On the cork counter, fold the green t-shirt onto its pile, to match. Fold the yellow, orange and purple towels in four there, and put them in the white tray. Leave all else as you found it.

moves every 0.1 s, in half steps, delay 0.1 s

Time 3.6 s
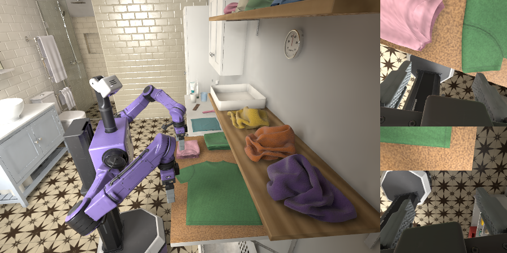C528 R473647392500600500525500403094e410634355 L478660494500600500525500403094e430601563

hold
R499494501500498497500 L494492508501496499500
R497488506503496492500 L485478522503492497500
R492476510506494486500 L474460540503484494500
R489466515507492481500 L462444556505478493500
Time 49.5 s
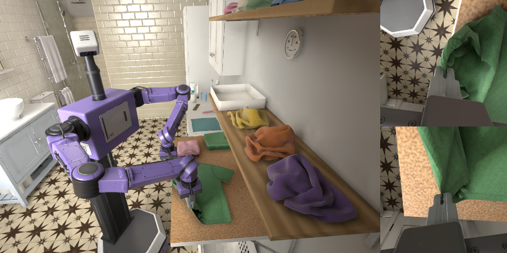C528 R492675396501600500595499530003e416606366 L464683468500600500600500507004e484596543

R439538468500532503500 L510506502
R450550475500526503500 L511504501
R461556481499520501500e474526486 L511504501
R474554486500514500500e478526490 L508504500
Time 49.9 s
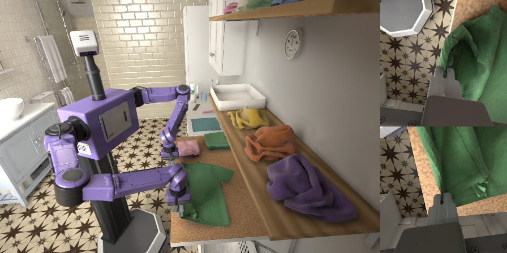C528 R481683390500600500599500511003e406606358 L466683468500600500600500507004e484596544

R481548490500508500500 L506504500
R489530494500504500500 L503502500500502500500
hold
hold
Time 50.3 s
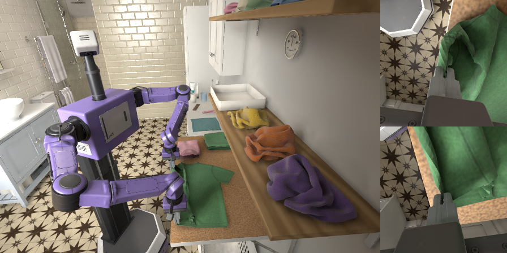C528 R478689389500600500600500507003e404609357 L467684468500600500600500506004e484596544

hold
R500500500
hold
R500502500 L503502500
R500504500 L508510500
R499508501 L515516502
R499510501501502501500 L520520501
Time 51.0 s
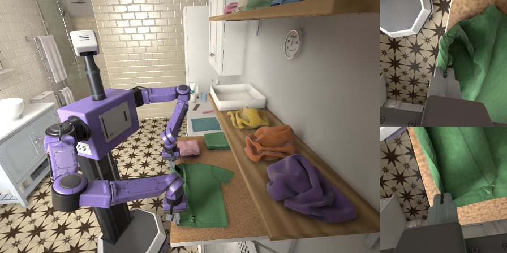C528 R478690389500600500600500507003e404609358 L468684468500600500600500506004e484597544

R499510501 L520520501499498501500
R500510500 L517522501
R500508500 L514518501
L508512500
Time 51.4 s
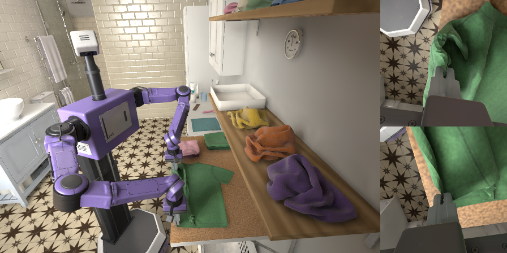C528 R478692389500600500600500506003e405610358 L471689469499600499600501507004e484599544

hold
hold
hold
hold
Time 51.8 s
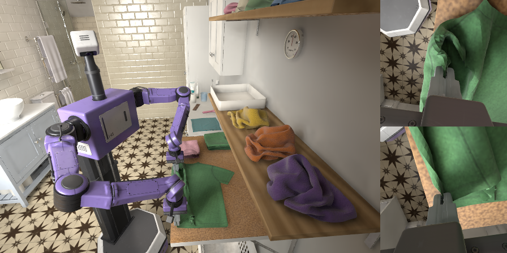C528 R478692389500600500600500506003e405610358 L472690469500600499600500507004e484599544

R499500499500500500527 L500498500501500499528
R499498499
L500496500
R500492500 L500492500
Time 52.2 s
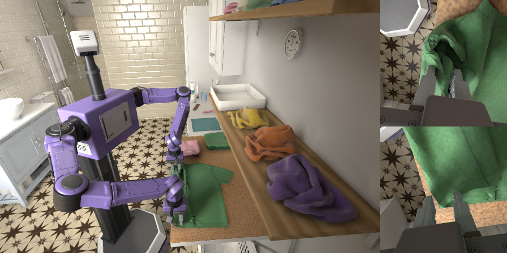C528 R478692389500600500600500506030e405610358 L472690469500600500600500507032e484599544

R503474503 L501476499
R511456506499498499500 L502458496
R529446514e518482508 L505442490
R545448524e540486523 L505436488
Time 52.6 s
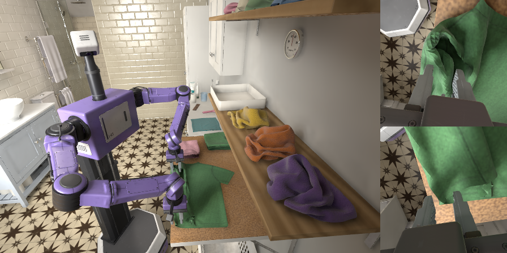C528 R479688389500600500600500506030e405608358 L473686468500600500600500507032e484597544

R558460531e549494534 L506442486
R558476531 L506456489501500501500
R541488522 L506476492
hold
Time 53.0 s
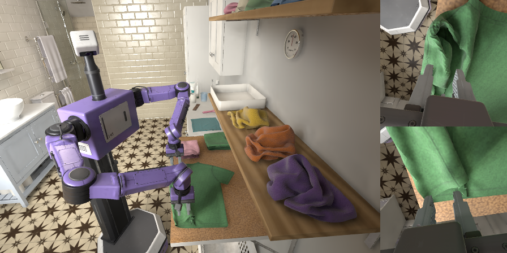C528 R489680394500600500600500507030e414606364 L474675466500600500600500507032e484591544

R504498502
hold
hold
R501502501500498500497 L500502503500492500500
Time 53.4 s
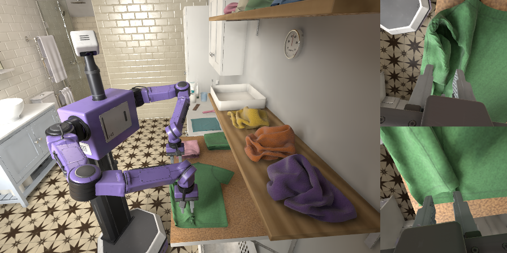C528 R490680395500600500600500507030e414606364 L474674465500600500600500507032e484591544

R501502501499494501500 L498504504500484500500
R501504504500490500500 L498506507500474500500
R500504506500488500500 L495508507500468500500
R500506506500486500500 L495508510500464500500
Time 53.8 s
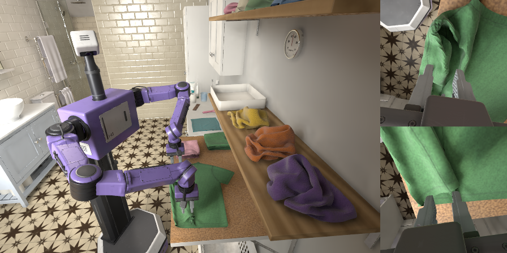C528 R490680395500600500599500510027e415607365 L474675466500600500599500515032e484592544

R501506507500484500500 L495508510500462500500
R503506506500484500500 L497508508500460500500
R503504506500484500500 L497508508500460500500
R503504506500486500500 L497508508500462500500
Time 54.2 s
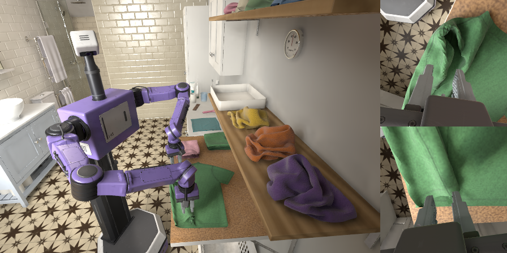C528 R491682397500600500598500520027e415607365 L473677468500600500592500540032e484594546

R501506507500486500500 L495508510500462500500e498520510
R501506507500484500500 L495508510500462500500
R501506507500484500500 L495510510500462500500
R501504507500484500500 L497508508499462499500
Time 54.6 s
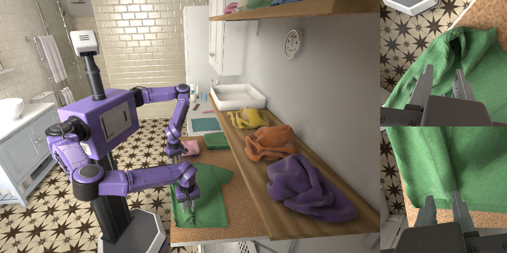C528 R491683398500600500596500530027e416608366 L472678469499600500579500561032e483597549

R501506507500486500500 L497508508501462499500
R500506506500486500500 L497508508501462499500
R500508506500486500500e500512503 L497508508500462500500
R501512504500488500500 L494510508500462500500
